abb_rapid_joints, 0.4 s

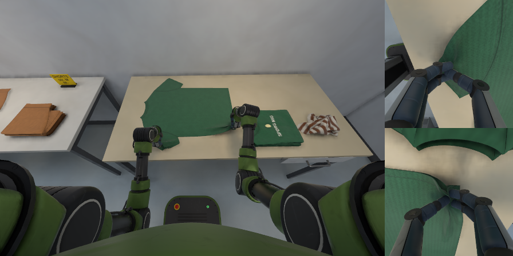R joints 9 14 93 15 -70 158, 612 -275 846, 0 0 -100, -98 -22 0, 0, tips 0 -6 141, 12 8 144, -12 10 145. L joints 0 -7 119 8 -72 168, 474 206 846, 0 0 -100, 98 -20 0, 0, tips 0 0 140, 12 -1 143, -12 -1 143. Torso joints 614. Base. Head 0 57. Camera 103 0 1606, 54 0 -84, 0 -100 0
T_ROB_R: MoveAbsJ [8.7,14.3,93.4,14.6,-70.3,158.4], vmax, fine, tool0;
T_ROB_R: g_MoveTo 0.0;
T_ROB_R: Set_thumb [0.0,-6.5,140.6];
T_ROB_R: Set_index [11.5,8.3,144.0];
T_ROB_R: Set_middle [-11.5,10.5,144.6];
T_ROB_L: MoveAbsJ [0.0,-7.2,118.8,8.0,-72.1,168.5], vmax, fine, tool0;
T_ROB_L: g_MoveTo 0.0;
T_ROB_L: Set_thumb [0.0,0.4,139.9];
T_ROB_L: Set_index [11.5,-0.7,143.0];
T_ROB_L: Set_middle [-11.5,-1.3,142.9];
Set_torso [613.9];
Set_base [0.0,0.0,0.0];
Set_head [0.1,57.4];

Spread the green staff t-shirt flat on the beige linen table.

T_ROB_R: Set_thumb [0.0,11.9,130.2];
T_ROB_R: Set_index [11.5,-9.5,135.1];
T_ROB_R: Set_middle [-11.5,-8.5,135.6];
T_ROB_L: MoveAbsJ [0.2,-5.5,117.3,7.8,-72.4,168.7], vmax, fine, tool0;
T_ROB_L: g_MoveTo 14.3;
T_ROB_L: Set_thumb [0.0,25.5,144.9];
T_ROB_L: Set_index [11.5,-20.8,146.0];
T_ROB_L: Set_middle [-11.5,-21.3,146.0];
Set_base [-0.1,-0.2,0.0];
Set_head [-0.1,57.5];
